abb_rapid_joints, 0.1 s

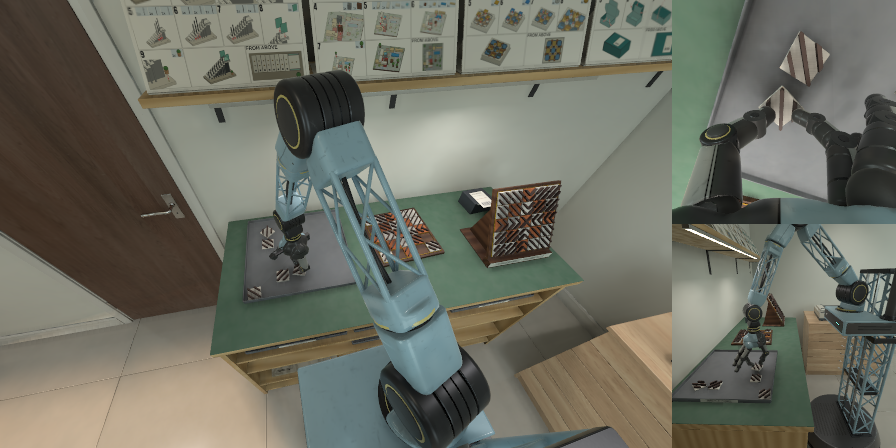R joints -18 42 2 115 -3 23 -2, 610 194 62, -1 0 -100, 91 40 -1, 21, tips 0 -24 176, 30 110 169, 0 21 178, -30 110 169. Torso joints 649. Base. Head -14 47. Camera 17 184 920, 66 -17 -73, -24 -97 0
MoveAbsJ [-17.7,42.4,2.0,115.1,-3.0,22.9,-1.9], vmax, fine, tool0;
g_MoveTo 21.3;
Set_thumb [0.0,-23.9,175.9];
Set_index [30.3,109.7,168.6];
Set_middle [0.0,20.8,178.0];
Set_ring [-30.3,109.7,168.7];
Set_torso [648.9];
Set_base [0.0,0.0,0.0];
Set_head [-14.2,47.0];

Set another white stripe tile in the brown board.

MoveAbsJ [-15.8,40.2,1.5,115.3,-1.9,24.9,-1.2], vmax, fine, tool0;
g_MoveTo 6.5;
Set_thumb [0.0,-15.7,173.0];
Set_index [30.3,101.6,173.6];
Set_middle [0.0,10.2,174.1];
Set_ring [-30.3,101.7,173.7];
